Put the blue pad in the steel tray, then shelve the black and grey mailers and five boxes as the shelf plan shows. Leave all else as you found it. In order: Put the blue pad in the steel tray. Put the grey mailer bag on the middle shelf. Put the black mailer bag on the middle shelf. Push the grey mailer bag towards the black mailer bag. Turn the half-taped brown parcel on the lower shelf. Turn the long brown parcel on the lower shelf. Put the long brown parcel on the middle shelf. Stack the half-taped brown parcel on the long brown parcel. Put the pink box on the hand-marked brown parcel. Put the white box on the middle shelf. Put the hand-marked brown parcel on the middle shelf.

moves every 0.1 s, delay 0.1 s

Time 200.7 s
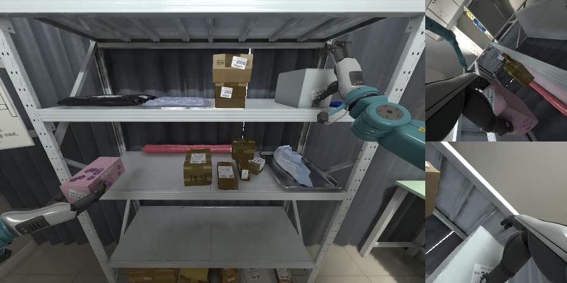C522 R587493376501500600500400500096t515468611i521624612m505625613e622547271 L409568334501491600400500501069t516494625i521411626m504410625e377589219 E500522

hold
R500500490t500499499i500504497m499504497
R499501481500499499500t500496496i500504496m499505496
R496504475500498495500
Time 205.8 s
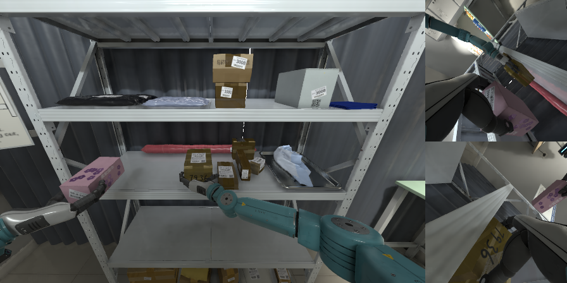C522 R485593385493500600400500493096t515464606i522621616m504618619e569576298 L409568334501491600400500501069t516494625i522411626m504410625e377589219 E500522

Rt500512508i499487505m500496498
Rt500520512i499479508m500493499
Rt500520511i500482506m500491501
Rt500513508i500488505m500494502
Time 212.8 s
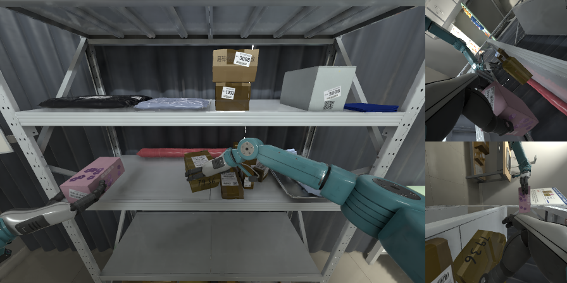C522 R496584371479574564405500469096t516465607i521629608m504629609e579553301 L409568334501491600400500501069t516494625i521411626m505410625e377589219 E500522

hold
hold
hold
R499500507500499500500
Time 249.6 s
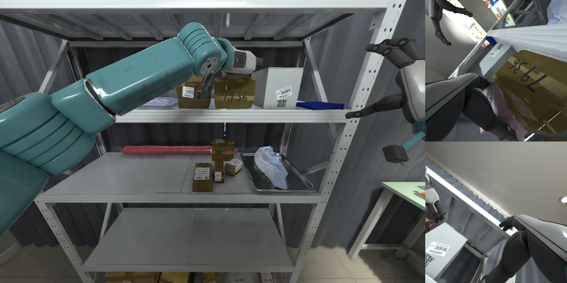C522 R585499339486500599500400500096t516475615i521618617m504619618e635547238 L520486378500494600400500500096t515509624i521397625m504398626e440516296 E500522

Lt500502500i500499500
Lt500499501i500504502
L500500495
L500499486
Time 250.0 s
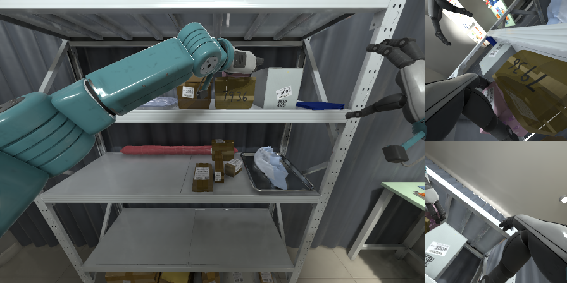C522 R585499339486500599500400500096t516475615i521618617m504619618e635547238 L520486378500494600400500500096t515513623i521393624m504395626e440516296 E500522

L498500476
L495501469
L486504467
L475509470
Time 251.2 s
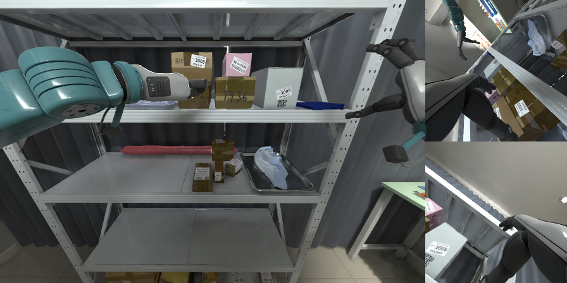C522 R585499339486500599500400500096t516475615i521618617m504619618e635547238 L476502348500494600400500500096t515512623i521395624m504395626e391529283 E500522

L442522481
L447521483
L457516487
L470511491
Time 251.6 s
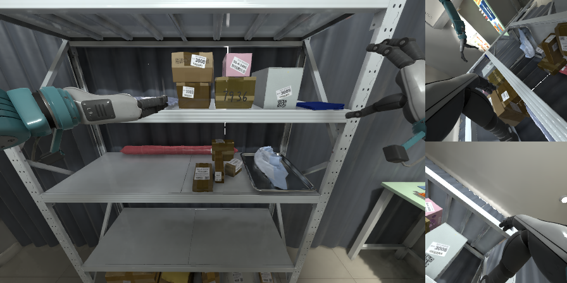C522 R585499339486500599500400500096t516475615i521618617m504619618e635547238 L453511341500494600400500500096t515512623i521395624m504395626e373538262 E500522

L484506495
L494503498
hold
L500500501
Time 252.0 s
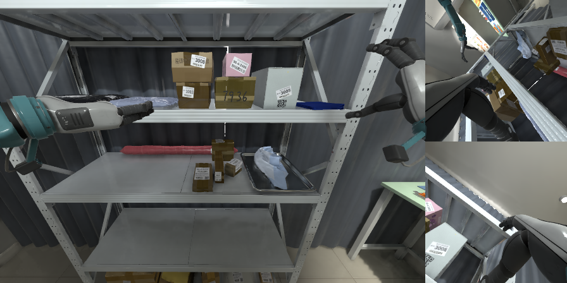C522 R585499339486500599500400500096t516475615i521618617m504619618e635547238 L447513339500494600400500500096t515512623i521395624m504395626e368540252 E500522

hold
hold
hold
hold
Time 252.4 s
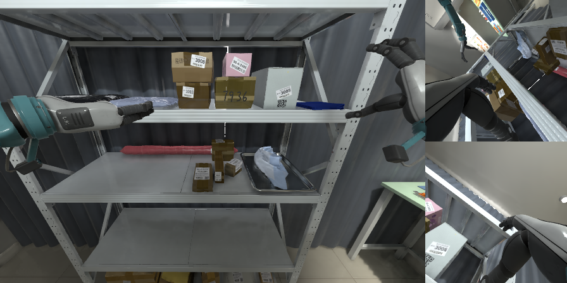C522 R585499339486500599500400500096t516475615i521618617m504619618e635547238 L447513339500494600400500500096t515512623i521395624m504395626e369540253 E500522

hold
hold
hold
hold
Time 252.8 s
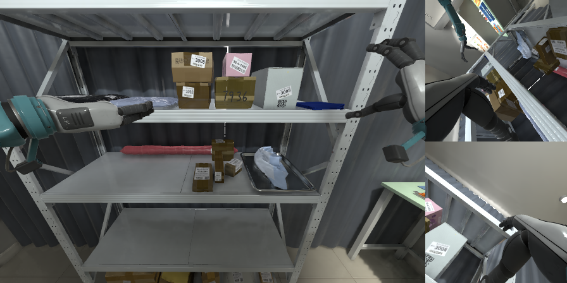C522 R585499339486500599500400500096t516475615i521618617m504619618e635547238 L447513339500494600400500500096t515512623i521395624m504395626e369540253 E500522

done
